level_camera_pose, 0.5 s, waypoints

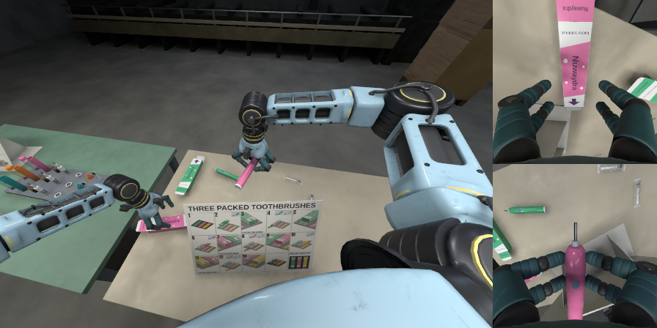R 24 445 355, 3 100 0, 89 -2 -46, 20, tips 19 -17 108, 19 19 108, -19 19 109, -19 -18 108. L -316 621 251, 17 98 2, -13 0 99, 67, tips 19 42 131, 19 -42 131, -19 -41 131, -19 42 131. Base. Head -20 50. Camera 1567, 0 77 64, 100 0 0
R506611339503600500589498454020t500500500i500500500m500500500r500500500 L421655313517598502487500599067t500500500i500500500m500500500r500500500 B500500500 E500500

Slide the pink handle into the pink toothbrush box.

R500585329503600495524495403005t500504498i500493496m500494496r500506496 L421656313517598502487500599067 E501500
